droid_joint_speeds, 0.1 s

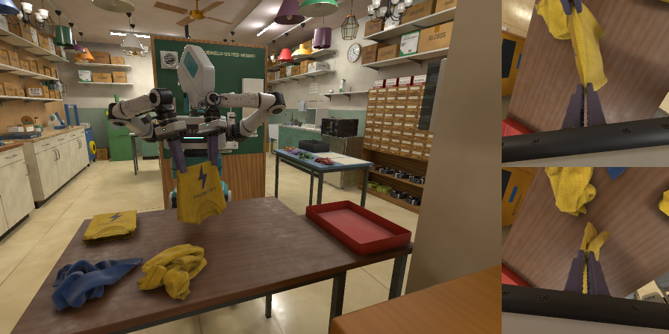R joints 110 9 -92 60 -68 88 96, 553 7 1082, 7 22 -97, -68 -70 -21, 7. L joints 126 33 -101 111 105 -85 29, 444 113 1082, 30 0 -96, -68 -70 -21, 6. Torso joints 341. Base. Camera 1440 176 1306, -97 9 -24, 9 100 0

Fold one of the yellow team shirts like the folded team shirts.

[0.00, -0.01, 0.00, 0.00, 0.00, 0.00, 0.00, 0.94, 0.00, 0.01, 0.00, 0.01, 0.00, 0.00, 0.00, 1.00, 0.000, 0.000, 0.000, -0.60]
